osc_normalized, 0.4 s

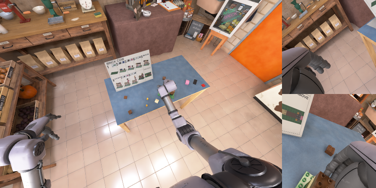R 568 -409 85, 2 0 -100, 81 -59 1, 25, tips 15 24 124, 22 65 125, 5 64 124, -12 43 56, -28 40 50. L 471 364 307, 0 0 -100, -100 0 0, 96, tips 15 12 123, 26 -105 124, 5 -106 125, -16 -106 122, -40 -102 103. Base. Head -23 62. Camera 219 -25 843, 43 -18 -88, -39 -92 0

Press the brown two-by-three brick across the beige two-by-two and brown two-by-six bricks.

[-0.001, 0.001, 0.009, 0.000, 0.000, 0.000, 0.78, -0.011, 0.001, 0.000, 0.000, 0.007, 0.008, 0.000, -0.001, -0.004, 0.000, 0.000, 0.000, 0.000, 0.000, 0.000, 0.000, 0.000, 0.000, 0.000, 0.000, 0.000, -1.00, 0.000, 0.000, 0.000, 0.000, 0.000, 0.000, 0.000, 0.000, 0.000, 0.000, 0.000, 0.000, 0.000, 0.000, 0.000, 0.000, 0.000, 0.000, 0.000, 0.000]
